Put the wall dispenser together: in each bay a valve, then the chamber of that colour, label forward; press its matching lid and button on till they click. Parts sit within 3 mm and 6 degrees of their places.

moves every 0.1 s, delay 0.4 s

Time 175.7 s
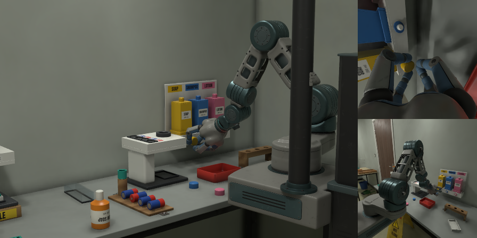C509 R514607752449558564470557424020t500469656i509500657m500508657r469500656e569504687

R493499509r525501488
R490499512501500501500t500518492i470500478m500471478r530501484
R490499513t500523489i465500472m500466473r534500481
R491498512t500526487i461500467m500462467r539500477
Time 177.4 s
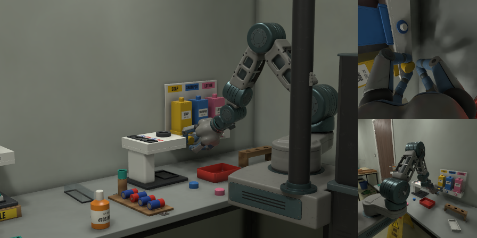C509 R511607756449558564470558424022t500468655i511500657m500509657r469500656e568506689

R504497495t500485502i512500500m500514500r485500501
R503499497t500498501r498500501
Rt500510501r510500501
Rt500512500
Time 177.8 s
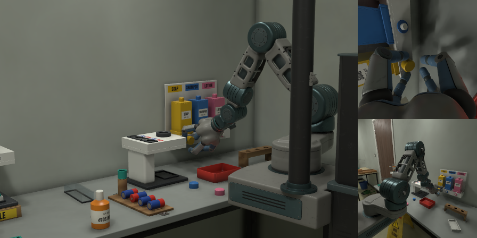C509 R512607755449558564470558424051t500457656i529500657m500527657r458500656e568505689

Rt500505499i492500498m500492498r508500499
Rt500519493i470500488m500470488r529500489
R501498499t500508498i491500497m500491497r511500497
R503496496t500517495i482500492m500482492r524500491
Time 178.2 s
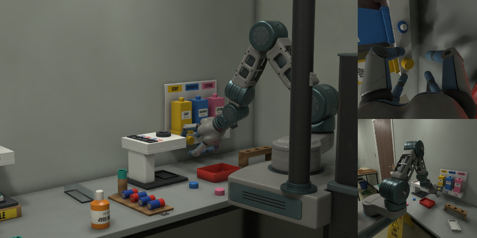C509 R513606753449558564470558424072t500449658i540500657m500540657r450500657e569505688

R508490488499500500500t500492504i519500506m500519506r487500505
R514482478496501501500i518500506m500518506e525484477
R517476468488503504500t500487504i520500506m500520506r481500506
R517475460478506507500i510500502m500510502
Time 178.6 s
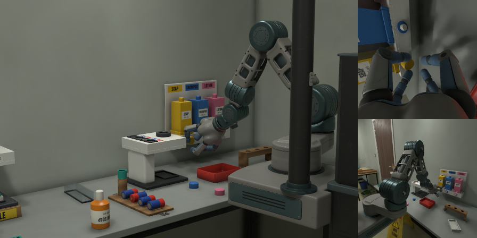C509 R513606753449558564470558424041t500465654i524500652m500524652r469500653e569504687

R512479455469508509500t500498500
R507483452464510509500
R506486451462512507500
R505489450461514504500
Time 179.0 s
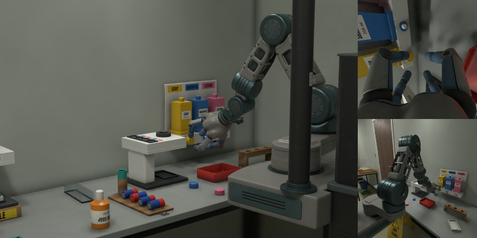C509 R518599745449561560467551421060t500459658i538500657m500538657r461500657e579498679

R505492450461515501500
R506496450462515498500
R507502450463516495500
R507506451463516493500
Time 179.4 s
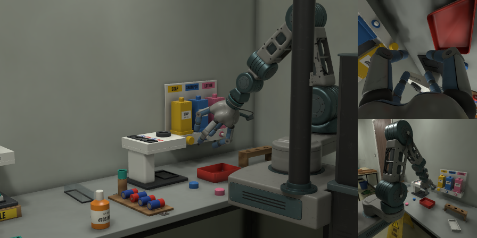C509 R523592724448578534451505413066t500457658i542500657m500542657r458500658e595491668

R507513452463517490500
R507520455464517488500
R507527459468515487500
R506532466474512487500
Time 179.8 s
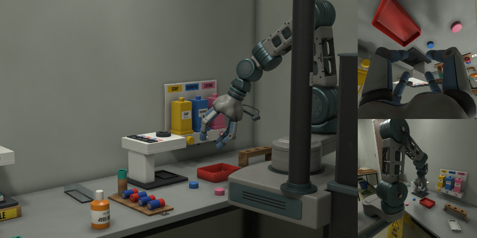C509 R526590702454589501432465436066t500457658i542500657m500543657r457500658e599490665

R505530476483508490500
R503523486491504495500
R503515492496501498500
R502508497
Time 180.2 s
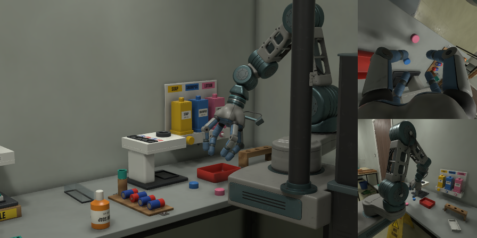C509 R529597685463588470416455471066t500457658i542500657m500543657r457500658e591492674

R500504499
R500501500
hold
hold
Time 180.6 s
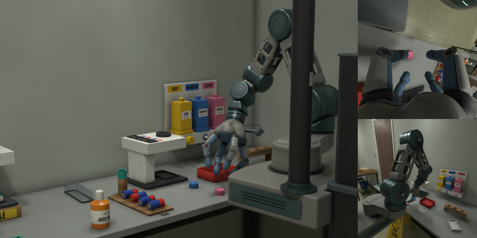C509 R531608675470584454408461490066t500457658i542500657m500543657r457500658e583496683

R498501497
R495504494e499504498
R492510489e493505500
R491515486501501500500e485505502
R491518488
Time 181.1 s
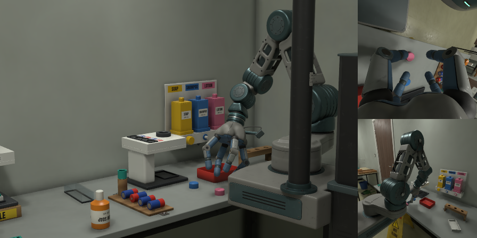C509 R532609675470584454408461490066t500457658i542500657m500543657r457500658e582496684

R494519492
R498517496
R499514499t500506500i494500500m500494500r506500500
R500509500t500512500i488500500m500488500r512500500
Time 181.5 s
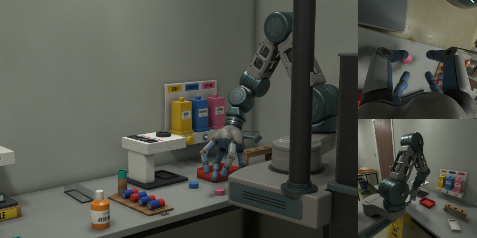C509 R529613671470584455408461490066t500457658i542500657m500543657r457500658e579498684

R501505500t500512500i488500500m500488500r512500500
Rt500513500i488500500m500488500r512500500
Rt500500499i488500500m500488500r499500500
Ri488500500m500488500
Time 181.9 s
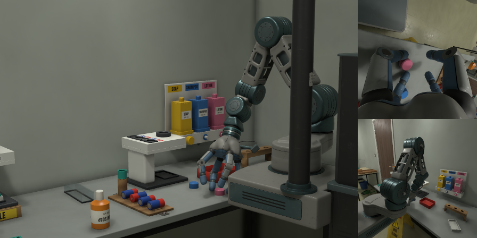C509 R527620668470584455408461490064t500459658i541500657m500542657r458500658e573502687

R500501500i488500500m500488500r499500499
Rt500502499i493500499m500493499r503500499
Rt500509498i493500495m500493495r513500496
Rt500516495i486500490m500486490r523500491
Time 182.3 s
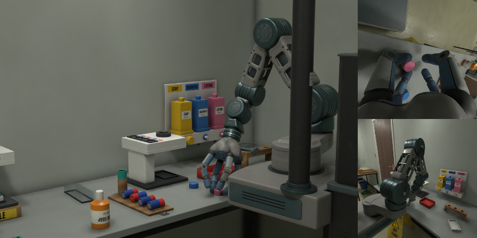C509 R527621669469584455408461490039t500468659i527500658m500527658r467500659e572502688

Rt500519492i481500486m500481486r529500487
Rt500515493i488500492m500488492r525500489
Rt500509497i498500499m500498499r516500494
Rt500506498i502500501m500502501r513500495
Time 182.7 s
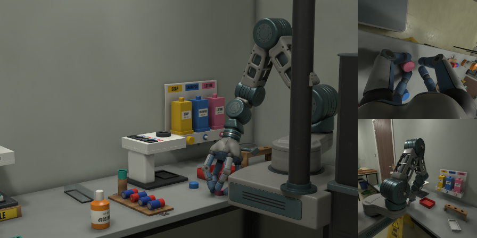C509 R527622669470584455408461490029t500468657i515500656m500515656r467500657e572502688

Rt500507498
hold
hold
R499497499t500513495i492500496m500492496r520500492
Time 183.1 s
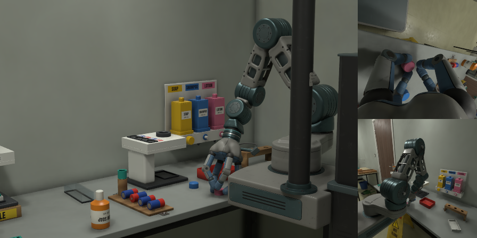C509 R527622669470584455408462490021t500470656i510500651m500510651r468500657e572503688

R499493499500499500500t500518493i486500492m500486492r527500488
R499481499i486500492m500486492r528500487
R499470503501499501500e524486480
R503463514506497504500e535483474
R509462526511495508500t500520491i483500489m500483489r533500483e538484475
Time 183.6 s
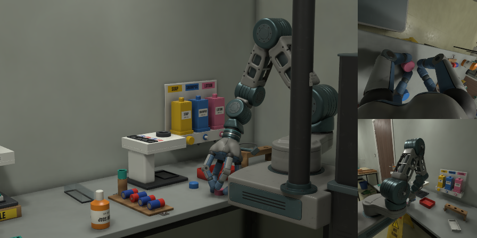C509 R527621668469584455408461490024t500469657i511500652m500511652r468500657e572502688

R512467537516492511500t500524488i479500484m500479484r538500478e539486475
R515474543520490512500t500527486i475500480m500475480r543500474
R518480546523489512500t500530483i471500475m500471475r547500468
R518485549524489511500t500533481i468500471m500468471r551500463
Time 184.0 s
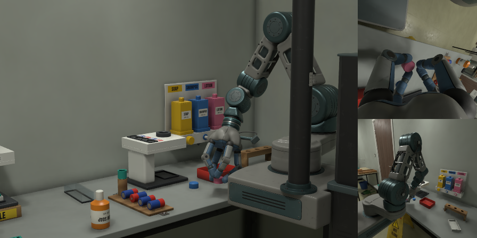C509 R527610671469585458409460486021t500470657i509500652m500509652r469500657e581497680

R518489550524489510500t500534480i467500469m500466469r552500460
R519492550525489509500
R519495549526489507500i467500469m500467469
R518498550527490505500
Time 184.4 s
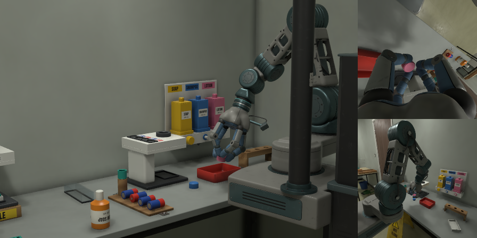C509 R533598689458588477421452462018t500471656i508500651m500508651r469500657e597492670

R517501551527490504500
R517503551527491503500
R515505551527491502500
R514507551528492501500
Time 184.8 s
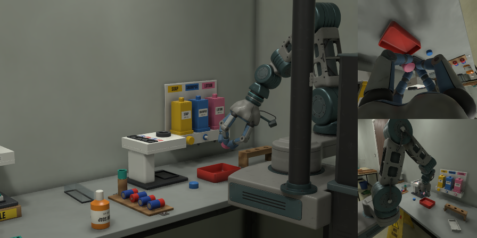C509 R540595710448585500436461434018t500472655i508500651m500508651r469500657e604492668

R512509551529493499500e505518522
R510511551528493498500
R507513551528494497500
R503515552527496496500
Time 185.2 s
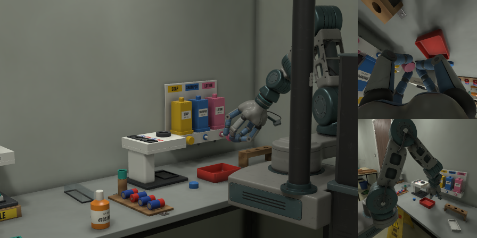C509 R547595733442578524448487415018t500472655i508500651m500508651r469500657e607494673

R498516547521497496500
R495516541515498497500t500533481r552501459
R494514531508499499500r553501459
R493510520504500500500r552501459
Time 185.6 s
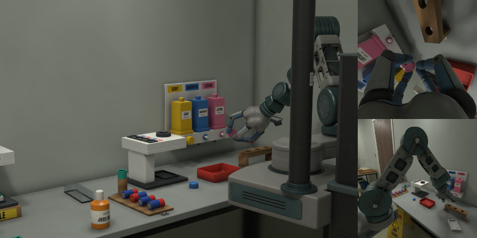C509 R551599756439564547458524413018t500472655i508500651m500508651r469500657e608503685

R495505510r552501459
R497502505t500531483i469500472m500469472r551501462
Rt500526487i474500479m500474479r545502470
Rt500520491i481500486m500481486r538502478
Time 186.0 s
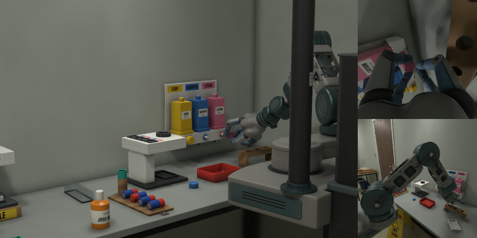C509 R550606774440555558462545419018t500471656i508500651m500508651r469500657e606514697

Rt500515494i488500492m500488492r531502484
Rt500514495i489500493m500489493r529502485
Rr529502485
Rr529502485
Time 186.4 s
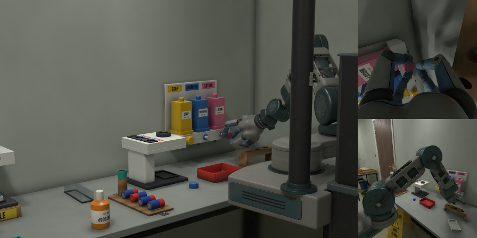C509 R549607777440553559462546420018t500471656i508500651m500508651r469500657e605516700

Rr529503486
Rr528503486
R499500502501499501500r528503486
R498500504502499501500r528503486
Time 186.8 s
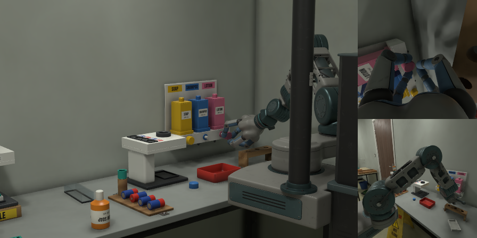C509 R549607777440553559462546420020t500470656i509500651m500509651r469500657e605516700

R497500507502499501500r528502486
R495500508r528502486
R494500507501500501500r528502486
R494500506r528502486
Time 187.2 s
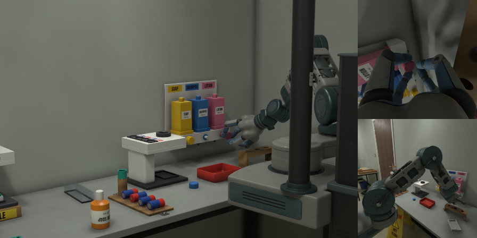C509 R549607777439553559462546420021t500469657i509500651m500509651r469500657e605516700

R495500506r528502486
R495500507r528502486
R493500508r528502486
R493500509r528502486
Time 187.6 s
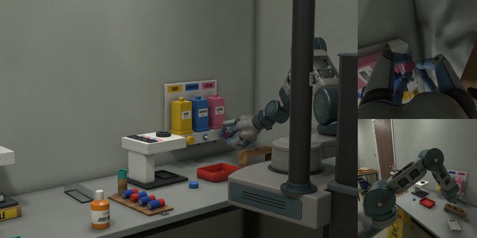C509 R547607780438551560462548421021t500469657i509500651m500509651r469500657e604518702

R490500513t500520492i484500489m500484489r533502482
R490499513t500524488i479500485m500479485r537500479
Rt500527486i475500480m500475480r542500475
R490499512t500530484i471500476m500471476r546500470
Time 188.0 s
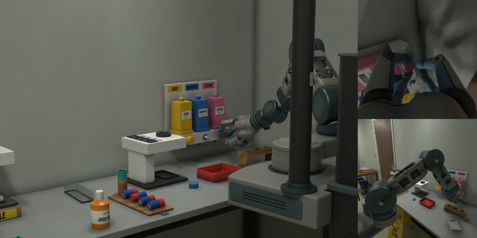C509 R545607782438551560462547421021t500470657i509500651m500509651r469500657e603519704

Rt500532481i468500471m500468471r550500464
Rt500534480i467500469m500466469r552500462
R491499510
R494499506t500533481i467500469m500467469
R498499501t500526486i473500478m500474478r542500474
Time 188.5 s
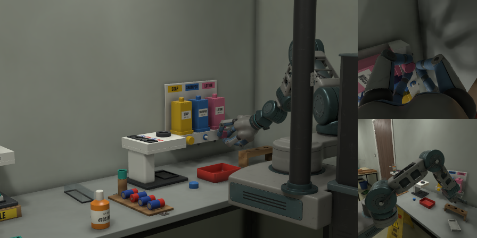C509 R545607783438550560462548421018t500471655i508500651m500509651r469500656e602520704

R499499500t500509496i490500494m500490494r516500494
R499499499t500499500i501500500m500501500r499500500
R499499499t500498500i503500500m500503500r497500500
Rt500497500i504500500m500504500r495500500
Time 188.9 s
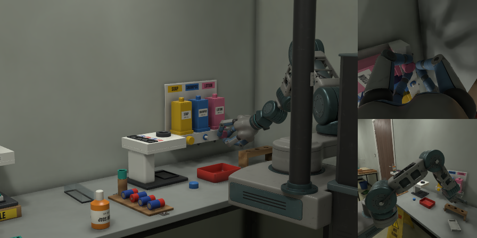C509 R545607783438550560462548421017t500472655i508500651m500508651r469500656e603520704

R500498499t500488500i522500503m500522503r488500500
R502497497t500485502i525500505m500524505r487500501
R504498494i522500504m500522504
R505498494t500500501i513500502m500513502r499500500
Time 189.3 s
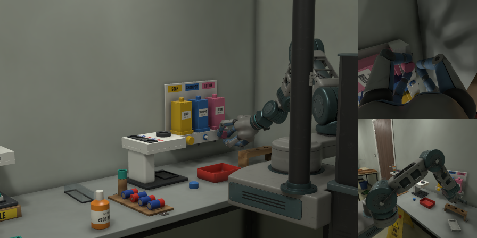C509 R545607782438550560462548421023t500469656i511500652m500511652r467500657e603519704

R504499496t500505500i507500501m500507501r504500500
R501500498m500504501r505500500
Ri502500501
hold
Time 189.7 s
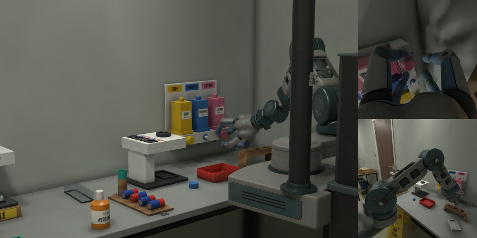C509 R546606781438550560462548421060t500454657i534500656m500533656r454500657e604518703

hold
R502498498
R505496494
R507491486
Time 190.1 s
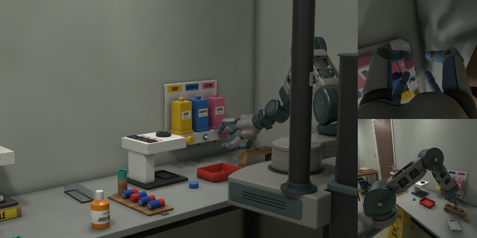C509 R547606780438550560462548421062t500459657i540500657m500540657r458500657e604518702

R507487477498501501500t500498500i502500500m500502500r498500500
R499485464494504502500
R490485453489507505500m500502500
R484487449484511507500
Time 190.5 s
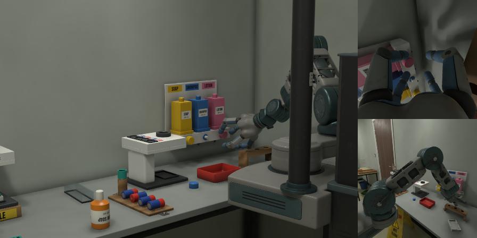C509 R548605778438551560462548421062t500459657i541500658m500540657r459500657e605517701

R482489449480515508500
R480491449478517509500e485473459
R478493448478517509500e490478457
R478494448479518508500e493486457
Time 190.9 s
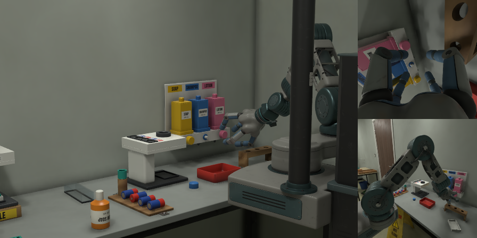C509 R547599762440554559454537419066t500457657i543500658m500542657r457500657e605507690

R477496450480519507500e494491462
R476499450481520507500e494494467
R474501451481520507500e493497474
R473504452481521507500e488499483
